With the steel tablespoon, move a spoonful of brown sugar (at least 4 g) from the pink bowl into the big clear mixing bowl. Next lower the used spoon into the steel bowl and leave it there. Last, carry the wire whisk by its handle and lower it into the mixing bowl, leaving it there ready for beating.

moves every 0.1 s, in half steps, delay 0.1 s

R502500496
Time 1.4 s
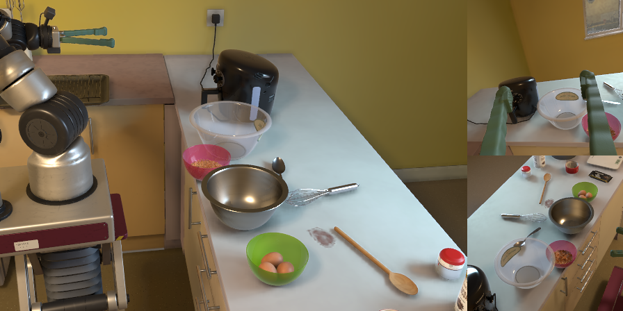C530 R417629633592507538538500407096e344568538

R506498494500500502500
R514500492498500504500
R532506491496502510500
R548510488495504516500
R567516484491504524500
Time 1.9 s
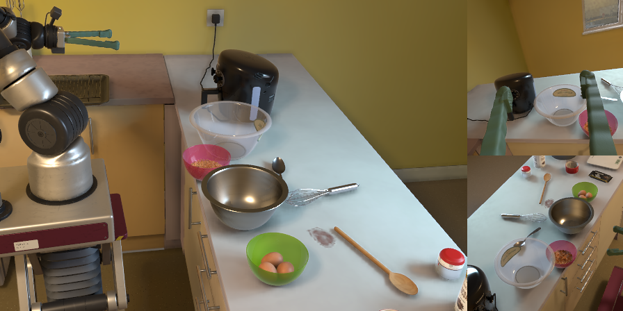C530 R422631632592513536537499407096e347566538

R585522481489504530500
R595524479489504532500
R597524479489506534500
R597524477489506534500
R597524477489502532500
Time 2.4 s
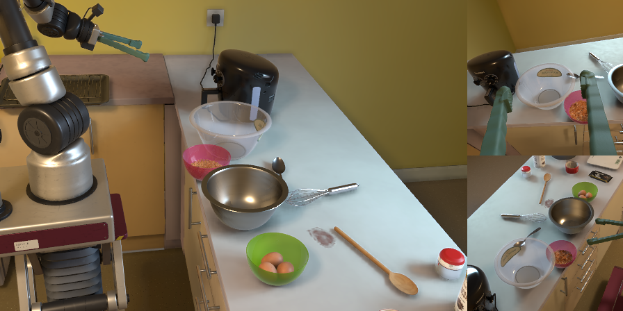C530 R448639628585545528532500405096e376551541

R595528475491498530500
R595532475491496530500
R593536477491492526500
R593540479491488522460
R591546477491482518460
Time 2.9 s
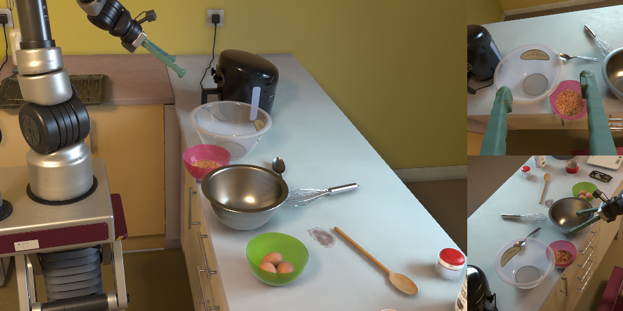C530 R471648624570566527536500407096e393547542

R587550477493478516460
R585556477494472514464
R583558481496468510500
R583562481496466506500e551542602
R577564482498466504500e559550604
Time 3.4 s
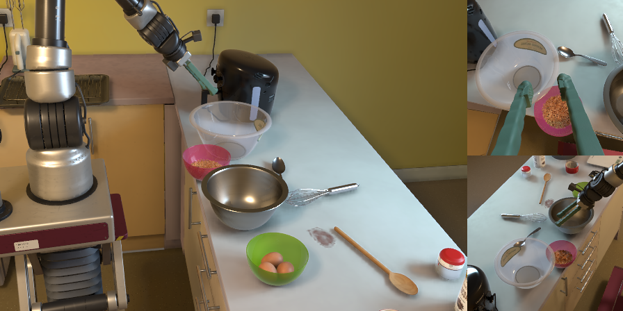C530 R496664619552576538560499420036e408552559

R575564482498464504500e569556598
R575562480496464504500
R573562480496464504500
R575562482496464504500
R575562482498464504500
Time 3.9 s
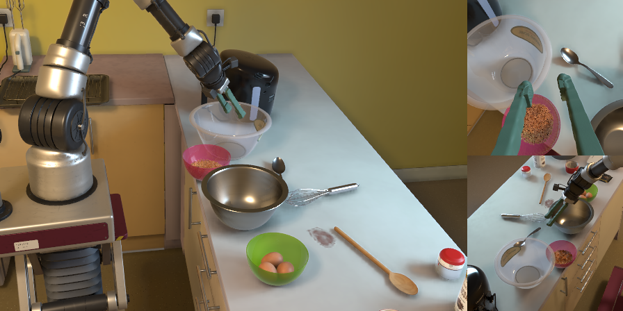C530 R516681615534579550583500444036e433567577

R575562480498464502500
R575562478496464502500
R575560480496466502500
R575560482496466500500
R575558482496466500500
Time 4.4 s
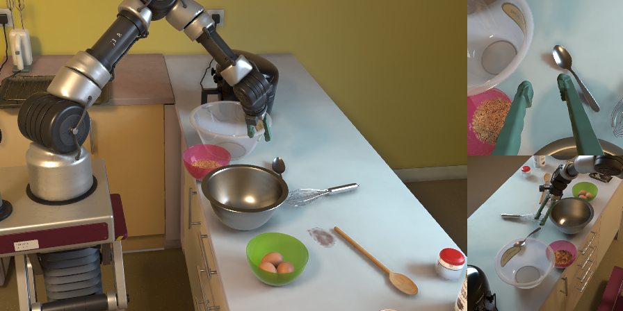C530 R534696611516582555596501471036e458584581

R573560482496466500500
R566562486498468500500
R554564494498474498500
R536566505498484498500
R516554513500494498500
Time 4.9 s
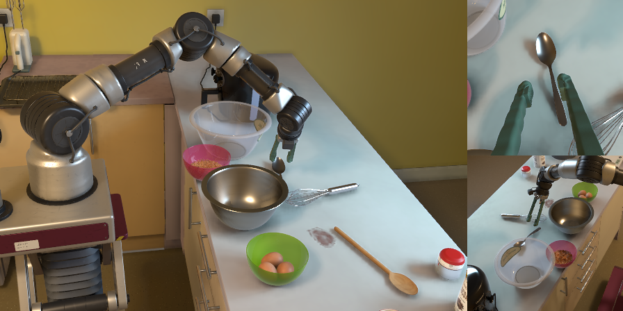C530 R551714609499584554600501500036e481608576

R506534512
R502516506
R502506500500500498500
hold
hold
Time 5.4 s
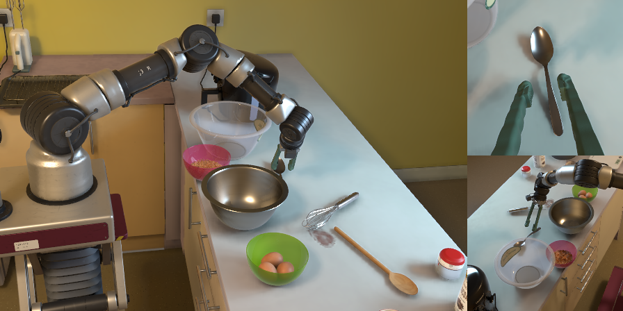C530 R552721611499584554600500502036e484616577

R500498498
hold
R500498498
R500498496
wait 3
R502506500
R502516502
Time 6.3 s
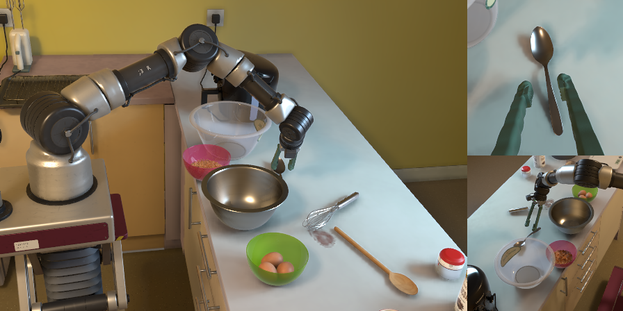C530 R552720611499584554600500502036e484616577

R502530506
R502540508
R500538506
R500530504
R502524502
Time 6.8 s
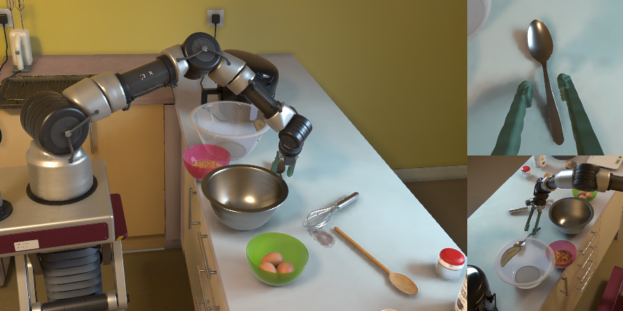C530 R552729613499584554600500502036e486623577

R502522500
R500518498
R500514498
R500508498
hold
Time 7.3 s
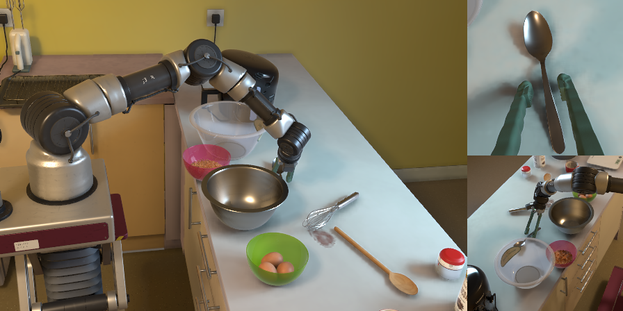C530 R552734613499584554600500502036e486626577

hold
R500500498500500500464
hold
hold
hold
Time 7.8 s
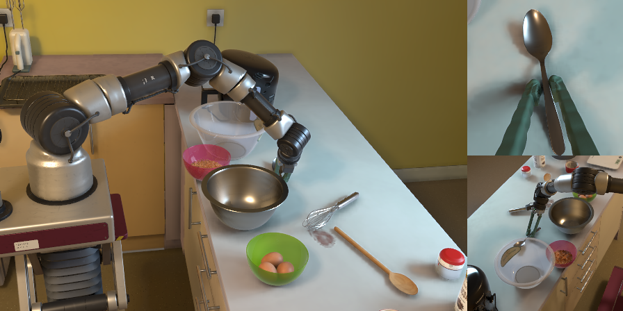C530 R552735613499584554600500502007e487626578

hold
R502498496
hold
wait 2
R500488498
R500474498
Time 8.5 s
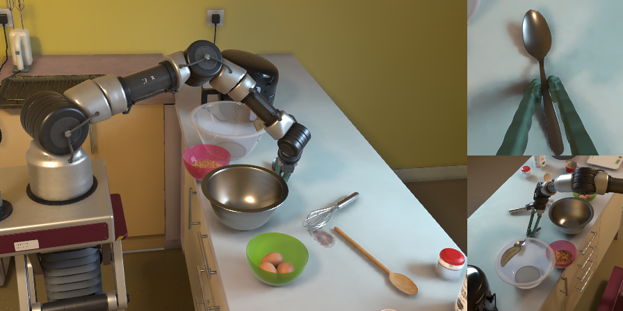C530 R553735613499584554600500502006e487626577

R498452492498496502500
R497436482494492502500
R495432470488486500500
R491440458482478497500e469474527
R490446452476474497500e469480529
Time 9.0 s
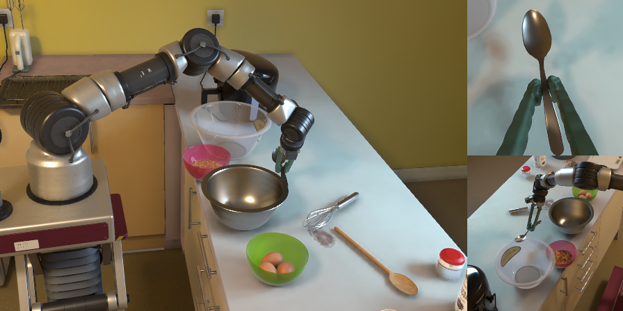C530 R552722610496587550600500507006e484617577

R488448452474472497500
R475446453472474495500
R459442455472480493500
R437444460470490491500
R417450467468500491500
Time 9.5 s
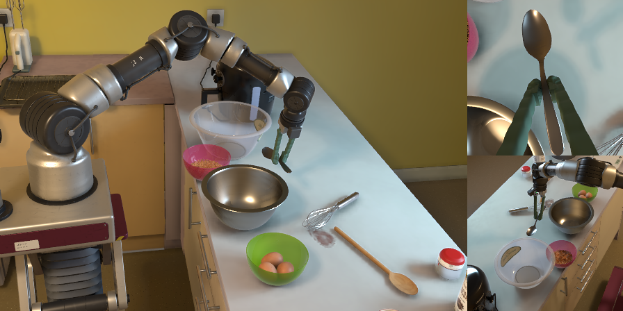C530 R546707598492596527596500530006e475607582

R405460477470510493500
R398466487472516495500e368474570
R396472493474522497500e366488566
R396476497476524497500e368498558
R396476499476526499500e370508552
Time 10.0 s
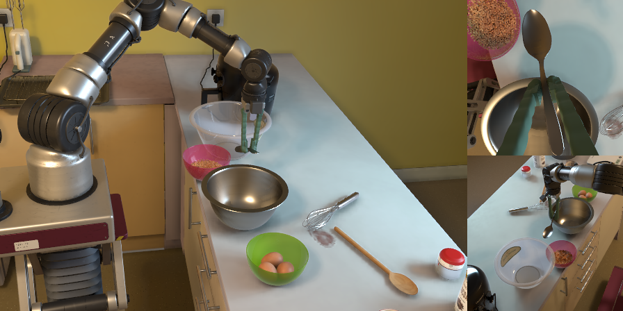C530 R521696593500600502598499520006e445594596

R398476499476526499500
R406480501476524501500
R416482503480520501500
R442488502486516502500
R464492501492510502500
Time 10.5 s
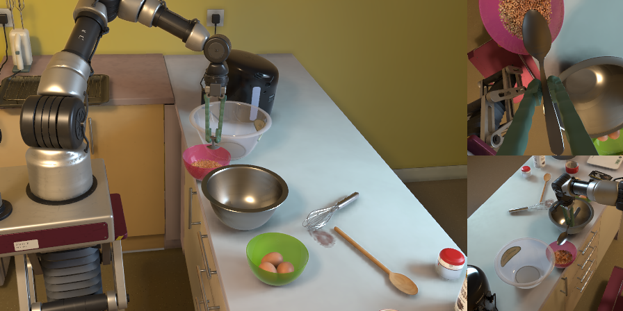C530 R495690594500598482600500499006e417593604

R486496498496504502500
hold
R500500498
hold
hold
hold
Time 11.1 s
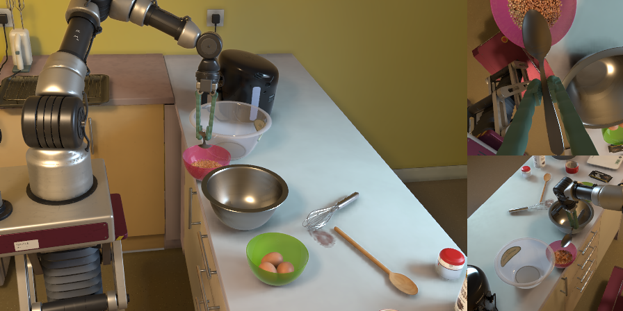C530 R490689595498598478600500494006e412594605

R502500496
hold
hold
R502500498
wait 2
R502502498498502500500
R502508498494502500500
R500518500488502502500
R500526502482504501500
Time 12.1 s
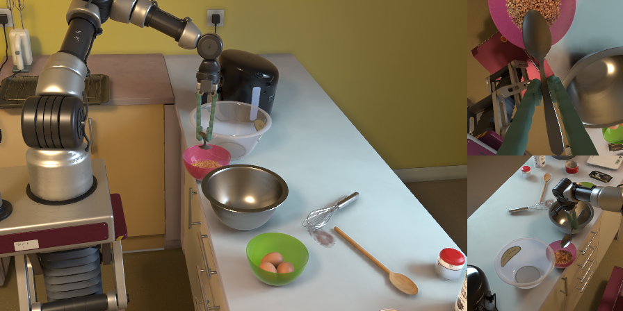C530 R490690595498597476600500493006e413596606

R500532504478504501500e491582538
R500536506476504501500e493590538
R502536506478504501500
R502534506482504501500
R502532504488502502500
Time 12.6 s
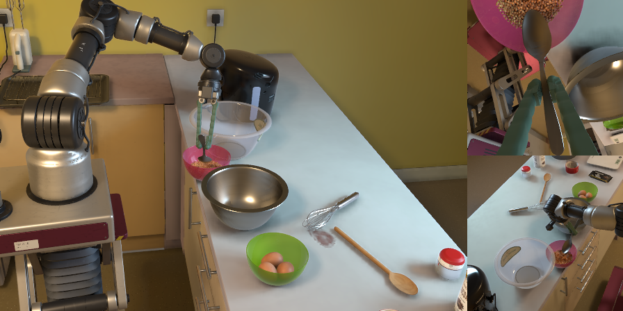C530 R490700597495589455599500489006e414615614

R502530502
R502532502
R502534502506502500500
R502532504514502498500
R502530506522500497500
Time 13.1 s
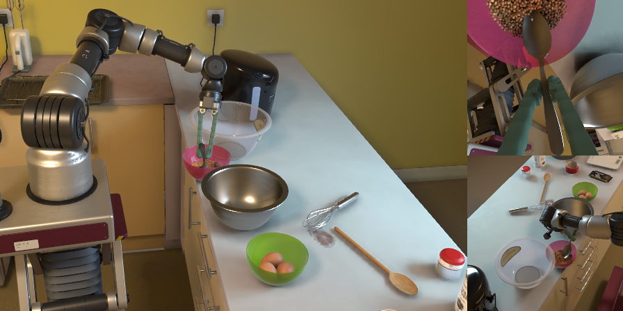C530 R490709598494588453599501488006e416620615

R500526510524498497500
R502522510526500497500
R504518512528500497500
R504516512528500497500e494486496
R502512512530500497500e498482494
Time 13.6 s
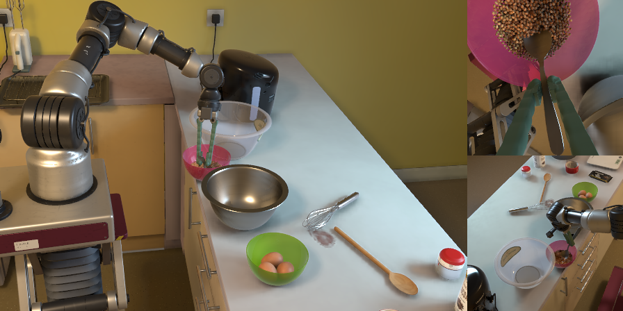C530 R490716601497596474599500488007e417613613

R500508508532500497500e502474490
R502504506534500497500
R502500504534500497500
R502496500532500497500
R502492496530500497500
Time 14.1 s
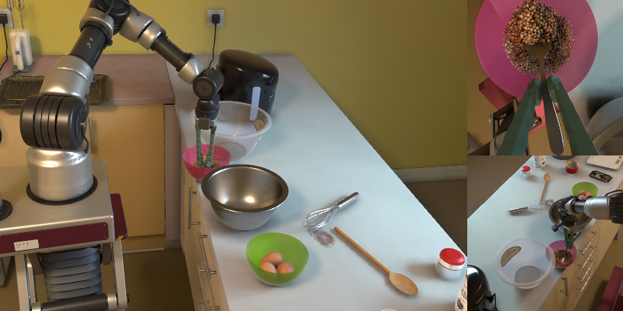C530 R490718604500600503599501488006e422602608

R500488492526500497500
R500486488524500497500
R499482484524500497500
R499480480522500499500
R499478478520500499500e502488490
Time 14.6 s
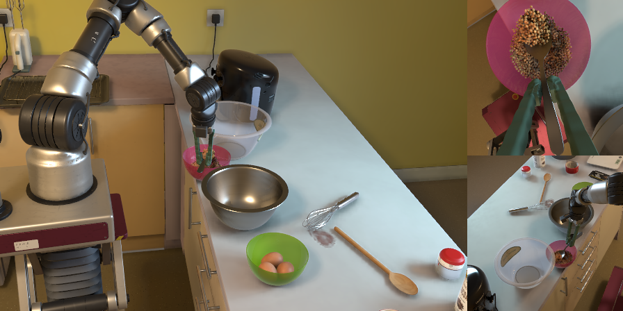C530 R490715602504596527599500488006e430592601

R499476480516498501500
R499472480512498500500
R499468478510500500500
R499466478508500500500
R499466482506500500500
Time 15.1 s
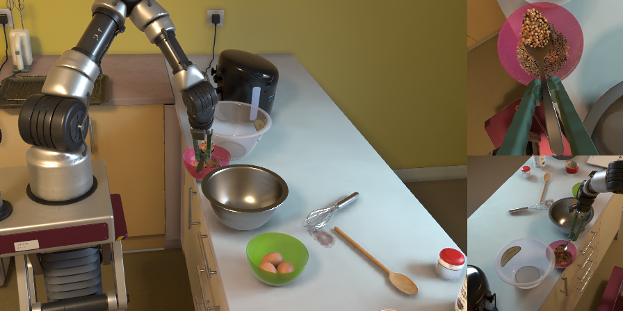C530 R490708597505591541599500489006e435586595

R500462488506500500500
R500464492504500500500
R502468494504500500500
R502478496e468492505
R502490496
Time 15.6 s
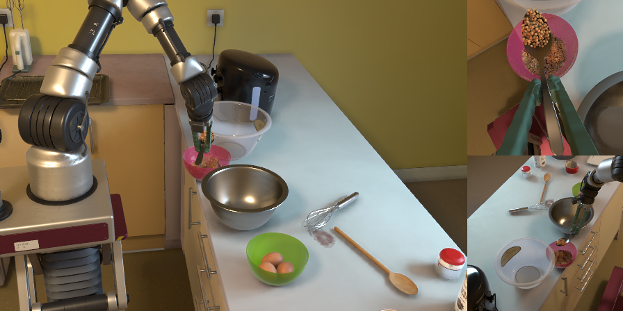C530 R489698595505589545599500489006e434578588

hold
hold
hold
hold
R500500498
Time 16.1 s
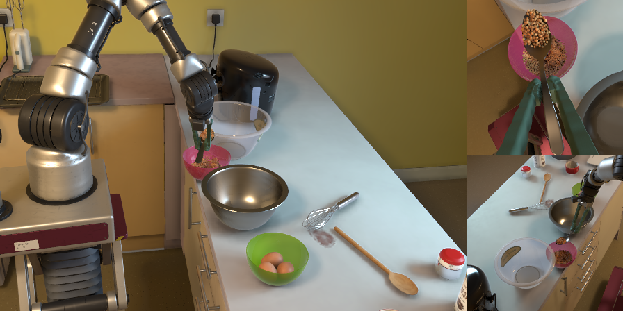C530 R489697595505589545599501489007e434577588

R502498500
R504496504
R508494512498498500500
R513490522
R519486535496498500500
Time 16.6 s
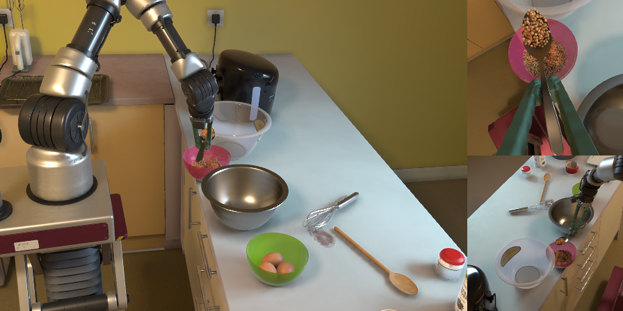C530 R490697597504589545599501489007e433577588

R523482545494498500500
R524482555494498502500
R528484561494498502500
R530490563494496500500
R530496563494496500500e479542541
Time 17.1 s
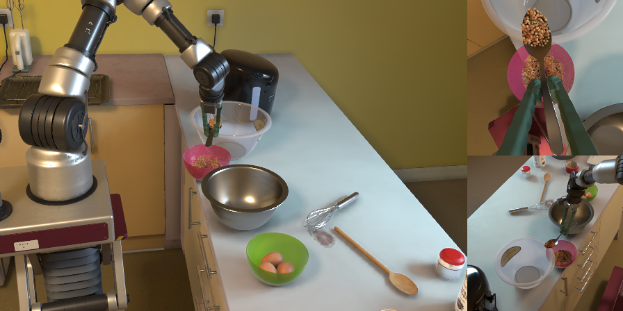C530 R497692612502592539600501492007e429580592

R528500563494498500500e485550546
R528508563494500500500
R526512559490498498500
R520516549486498496500
R515516536480498493500
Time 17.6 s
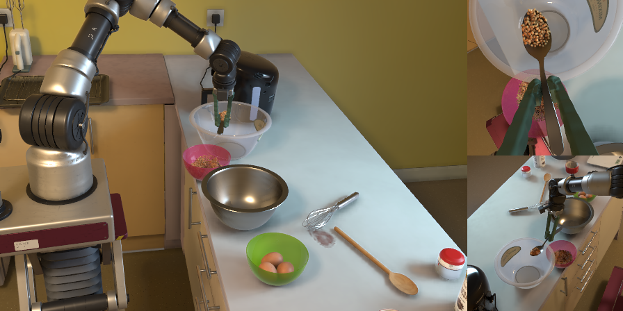C530 R504694630501595530600501494006e429591601

R509518524474496491500
R507520516468494489500
R504520512468494487500
R502516508469492483500
R502510506469488481500
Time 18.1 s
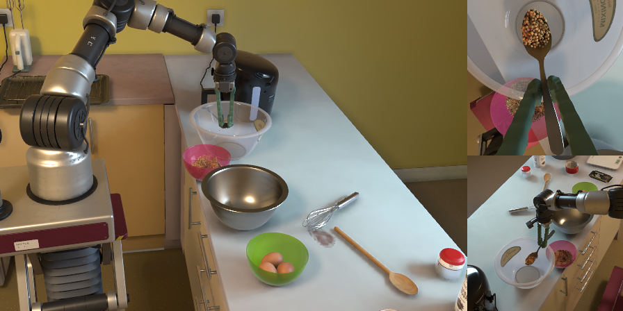C530 R506700636509599505600491500006e421605610

R502506506471486481500
R504506506473484479500
R502504504477480479500
R502500506477480481500
R502498506475480481500
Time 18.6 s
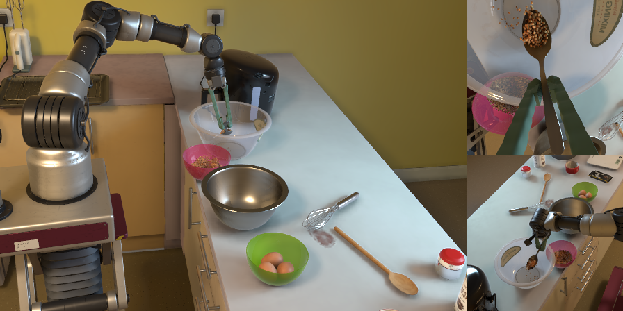C530 R506702639529594482595475520006e411617615

R502500508475478481500
R502498508477476483500
R502496510477476483500
R504494508476476485500
R502494510476476487500
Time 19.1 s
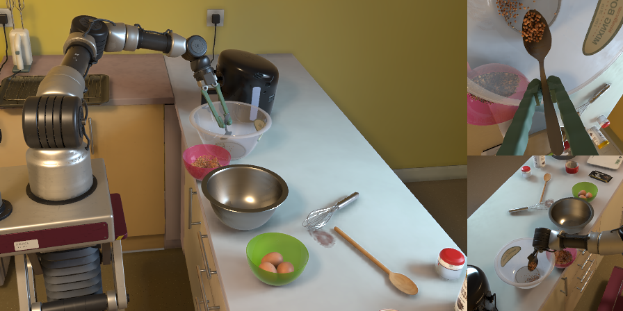C530 R506701642546583470585468543006e403627617

R502496510480478489500
R502496508484480489500e486552506
R502496504488486494500e492548504
R500498500492490496500
R502498500
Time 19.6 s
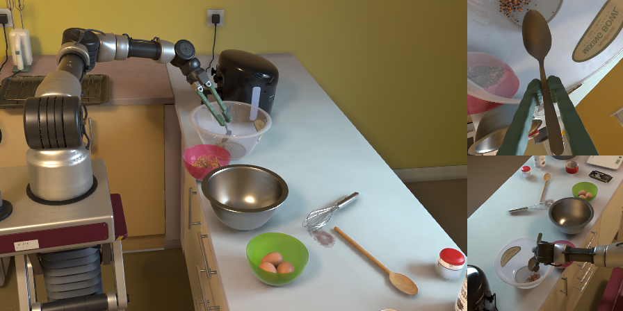C530 R506701645560572466572470563006e397635618

hold
R502498496
hold
hold
hold
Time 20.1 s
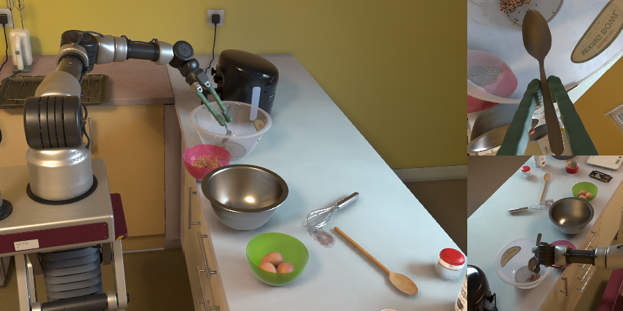C530 R507701645562571466570470565006e396636618

R500490494502500500500
R500480490506500500500
R501466482514500500500
R501452474520500501500
R505440456524506503500
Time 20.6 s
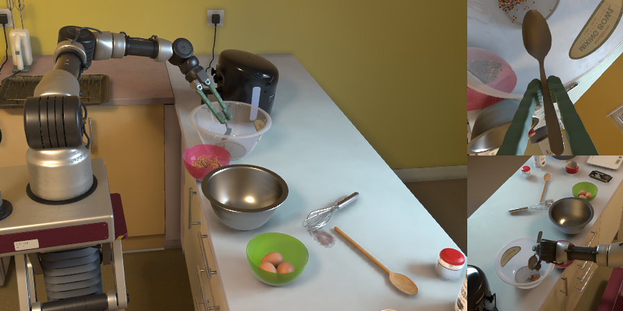C530 R506697644561573470570467563006e394631617

R512434438526512505500
R523442423524516509500
R529452411518520515500
R529462405513522516500
R529468403511524518500
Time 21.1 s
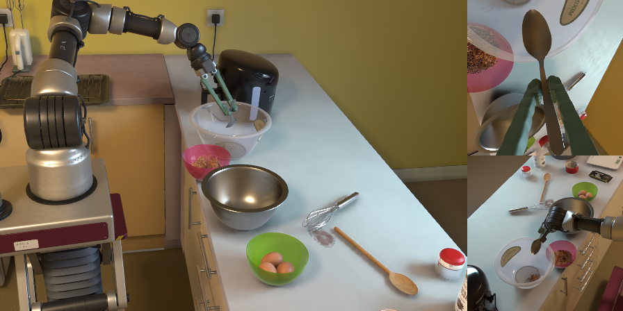C530 R511681624552583480580461545006e399604610

R529472399509524518500
R527478399509522518500
R523484395509522520500
R517490395507520520500e556482486
R513496394505520520500e552490488
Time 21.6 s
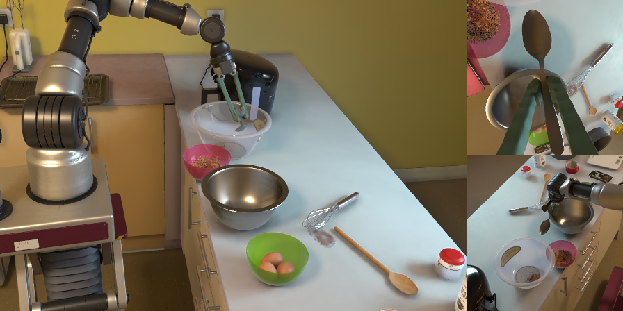C530 R518675598532592480593473523006e417590602

R511504394505520520500e554494488
R509510396505518518500e552498488
R505512392503518518500e554502486
R503514394503518520500e554506486
R503516396501518520500
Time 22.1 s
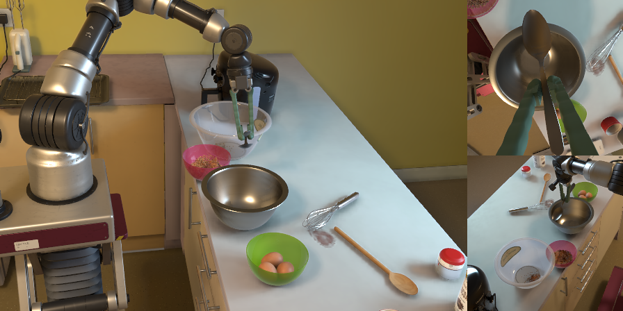C530 R520677569511597480599489505006e437586594

R505524404501516518500
R505534418502514514500
R504550444502510510500
R501558468502506506500
R501548484
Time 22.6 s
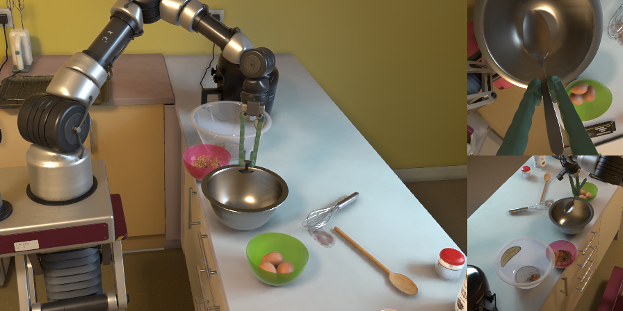C530 R520686550496598482600503493006e452588588

R500530494
R500514498
hold
hold
hold
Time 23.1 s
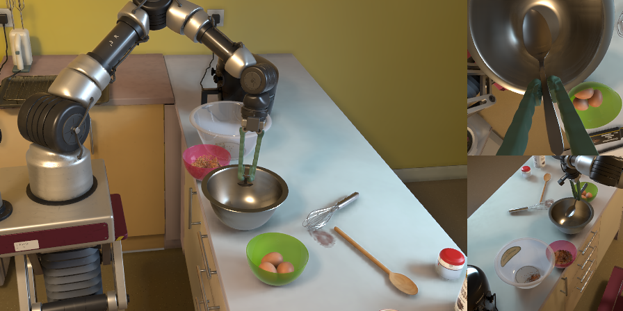C530 R520693548495598482600503492006e455591589

R502510498
R502524498e485522528
R502544498e491534530
R500560500e495538528
R500562498e495538528
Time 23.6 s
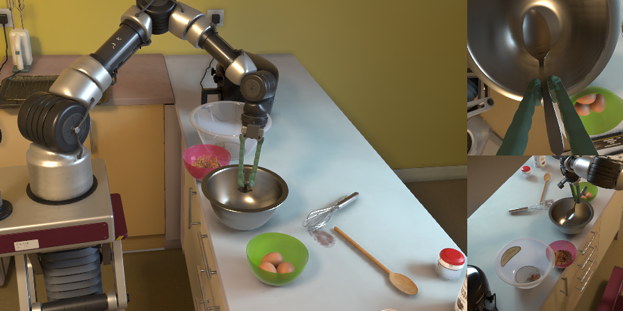C530 R520702548495598482600504492006e458597590

R500552498502500498500e493532526
R500538500
R500530500
R502522500
R502520500
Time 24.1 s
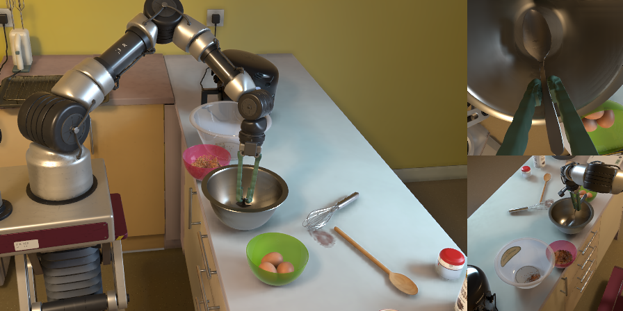C530 R520713548496598482600503492006e461602592

R502520500
R502520500
R500518502
R500516502
hold
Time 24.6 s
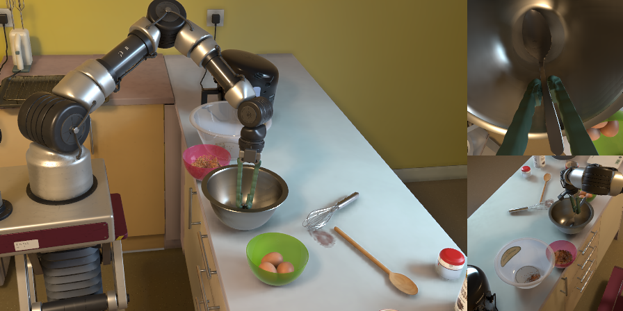C530 R520717549496598482600503492006e463604592

hold
hold
R502500496500500500523
hold
hold
hold
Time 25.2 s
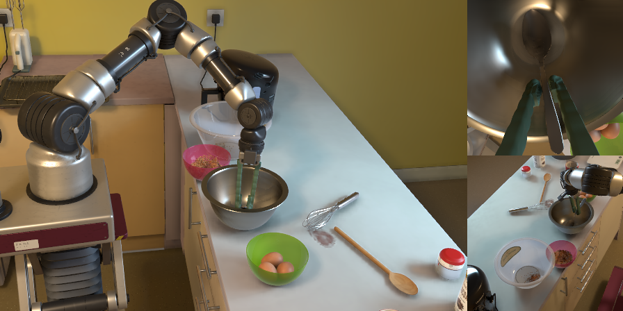C530 R521718549496598482600503492029e463605592

hold
R500500498
hold
hold
R500488498
R500474498
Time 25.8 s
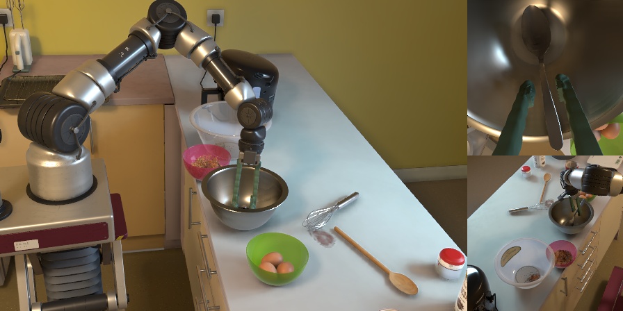C530 R520718549496598482600503492030e463605592

R502452498
R504434500
R514422504504504500500
R526426511506508500500
R547448518510514500500e500498498
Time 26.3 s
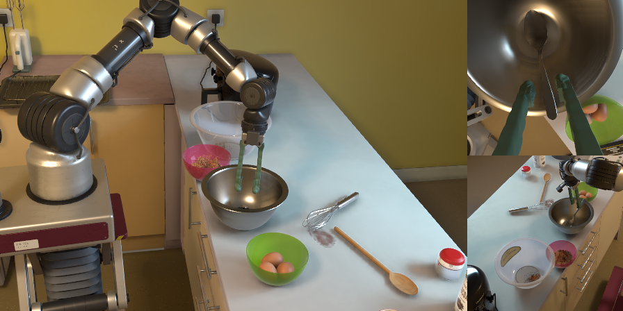C530 R522702551496599484599502490030e459597590

R569472524516520499500e522516493
R587494531520524497500
R597504535522526495500
R599508535524528493500
R603512537524528491520
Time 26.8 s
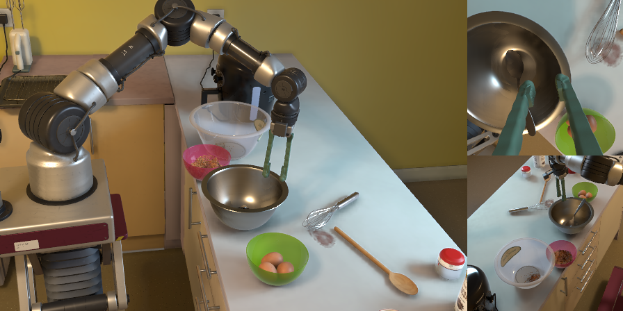C530 R543697559497600500596503471030e470599582

R603516537524526489500
R601520539524526487500
R601524539527526483500
R601528539527524481500
R601534537525524481500
